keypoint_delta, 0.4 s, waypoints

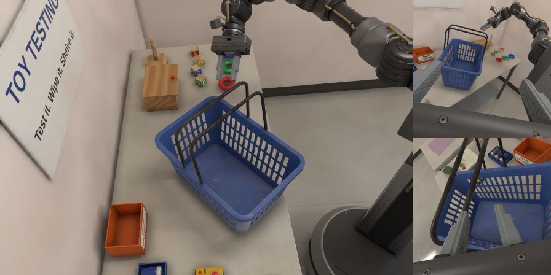R 17 685 757, -19 58 -79, -89 24 39, 36. L 522 500 218, -67 23 70, 72 -1 69, 110. Camera 1982, -5 79 61, 100 6 0

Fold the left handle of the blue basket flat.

R447481383449505508477521539 L500500500
